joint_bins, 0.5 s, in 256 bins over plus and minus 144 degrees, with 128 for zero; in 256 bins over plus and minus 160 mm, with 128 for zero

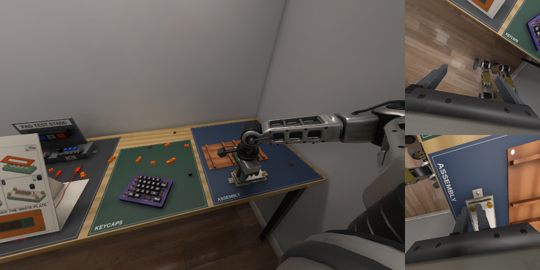R joints 88 78 -108 121 -101 73 -30, 337 -331 859, 0 0 -100, 96 -26 0, 19. L joints 0 115 17 128 -60 87 -139, 297 313 1080, 0 0 -100, 0 -100 0, 110. Torso joints 410. Base. Head -29 36. Camera 117 -42 1300, 71 -39 -58, -48 -88 0

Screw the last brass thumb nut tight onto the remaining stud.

130 128 126 128 128 128 72 43 128 128 128 128 128 128 128 255 128 128 128 128 128 128
